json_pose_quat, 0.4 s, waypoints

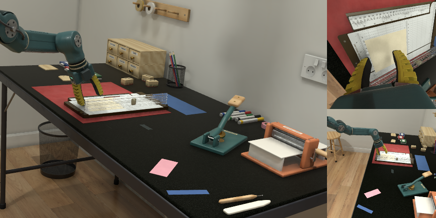R 465 170 45, 43 1 -90, 90 3 43, 59. Base. Camera -313 -1251 533, 59 75 -30, 80 -59 12
{"arm": {"position": [0.465, 0.170, 0.045], "rotation": [0.152, 0.678, 0.702, 0.157], "gripper": 0.059}, "base": [0.000, 0.000, 0.000]}

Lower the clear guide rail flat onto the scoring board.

{"arm": {"position": [0.468, 0.162, 0.076], "rotation": [0.126, 0.787, 0.587, 0.138], "gripper": 0.047}}
